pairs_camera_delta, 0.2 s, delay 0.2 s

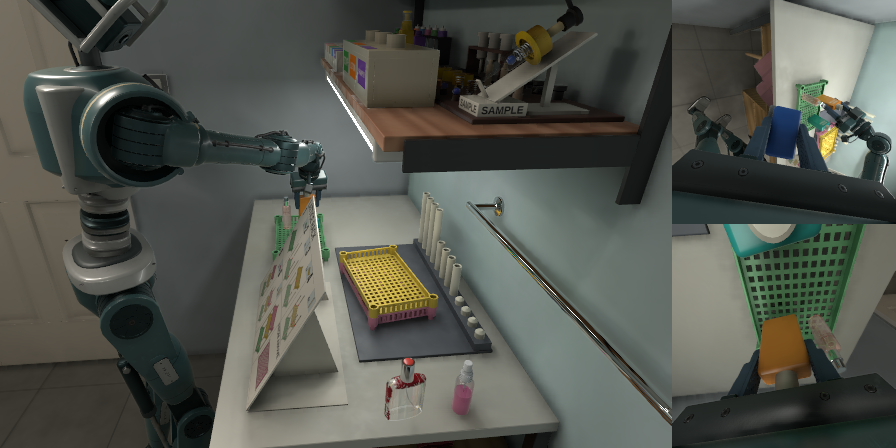R -96 -68 1413, -10 71 70, -96 11 -25, 56. L -451 -241 1414, 57 77 29, 81 -46 -36, 35. Base. Camera 670, 0 -90 -44

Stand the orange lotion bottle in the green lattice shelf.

R: position x=+0 y=+9 z=+4 grip=-6 | L: position x=+0 y=+0 z=+0 rotation rx=-0.1 ry=-0.1 rz=-0.1 grip=-35 | base forward=+0 left=+0 turn_left=+0.0
